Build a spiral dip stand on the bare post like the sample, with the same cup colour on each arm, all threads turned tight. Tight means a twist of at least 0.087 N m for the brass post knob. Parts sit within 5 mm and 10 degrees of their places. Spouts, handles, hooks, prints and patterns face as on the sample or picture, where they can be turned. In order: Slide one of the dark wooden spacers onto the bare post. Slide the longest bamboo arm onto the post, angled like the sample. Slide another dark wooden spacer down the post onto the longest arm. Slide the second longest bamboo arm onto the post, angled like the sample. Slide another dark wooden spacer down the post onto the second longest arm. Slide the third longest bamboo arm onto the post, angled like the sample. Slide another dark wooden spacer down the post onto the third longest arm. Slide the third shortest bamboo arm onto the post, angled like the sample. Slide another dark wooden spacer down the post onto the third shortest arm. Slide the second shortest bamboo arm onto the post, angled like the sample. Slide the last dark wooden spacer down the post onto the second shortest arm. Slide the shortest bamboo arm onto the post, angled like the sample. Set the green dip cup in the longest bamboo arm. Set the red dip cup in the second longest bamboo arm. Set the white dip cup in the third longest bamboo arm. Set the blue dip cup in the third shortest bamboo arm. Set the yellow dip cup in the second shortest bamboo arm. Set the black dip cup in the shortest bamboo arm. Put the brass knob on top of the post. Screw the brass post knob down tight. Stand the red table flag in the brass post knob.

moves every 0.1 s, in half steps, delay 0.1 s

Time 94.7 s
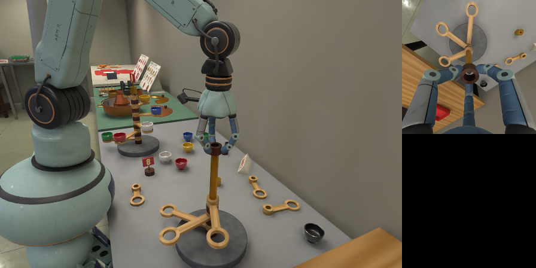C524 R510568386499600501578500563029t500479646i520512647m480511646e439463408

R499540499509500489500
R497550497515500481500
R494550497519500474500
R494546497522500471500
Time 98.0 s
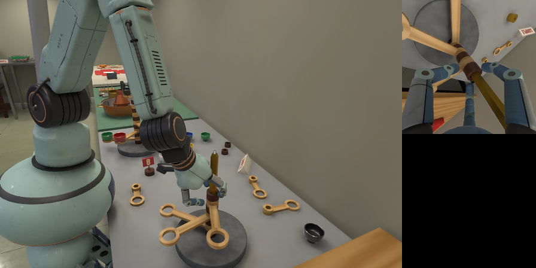C524 R505601383540586532567449554051t500468645i529519647m471519647e451472389

R435460498497506508500t500499501
R428476529492508515500i499499500
R441494563485496517500
R462508588480480516500
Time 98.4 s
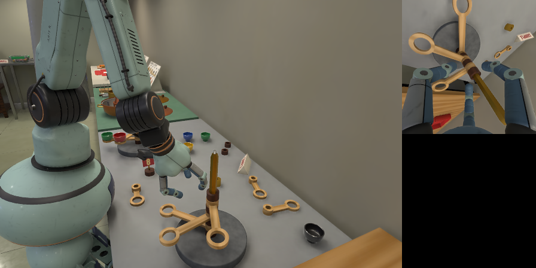C524 R492594384535590527572456553054t500465647i530518647m470518647e439464395

R501518595476462512500
R540524589476448506500
R570528577477444502500
R586532568480444499500
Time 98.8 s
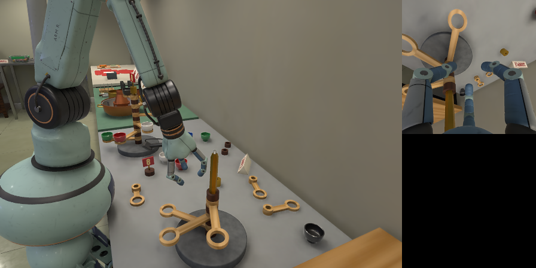C524 R494599403522596518554473580053t500466647i530518647m470518647e439463406

R594532554484442498500
R599532544486440497500
R601534532484436498500
R604536523484432498500
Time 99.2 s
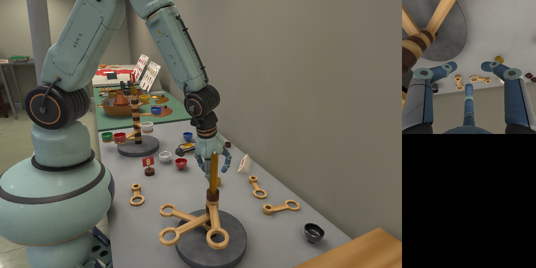C524 R514606414515598514514484598053t500466647i530518647m470518647e455471411

R607538515486430500500
R606538510484432501500
R607540506486436502500
R606542505486440502500
